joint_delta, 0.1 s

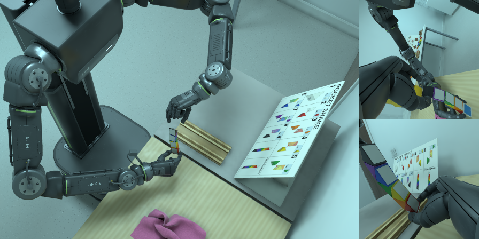R joints 26 46 -63 97 -11 13 115, 466 -44 92, -6 91 -42, 94 19 28, 10, tips 13 23 104, 13 53 105, 5 38 53, -9 36 47, -18 35 43. L joints 79 41 -90 102 136 -54 -107, 429 3 229, 15 -53 -83, 74 62 -26, 21, tips 13 -16 104, 12 -63 106, 5 -37 62, -8 -33 55, -18 -33 50. Torso joints 776. Base. Camera 700 -488 1292, -22 41 -88, 83 55 5

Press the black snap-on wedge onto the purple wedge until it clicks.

R500500500500500500500490t502514496i502486496m500500500r500499500l500500500 L468569483579518696670501t500501500i500500500m500500500r500500499l500500500 B500500500
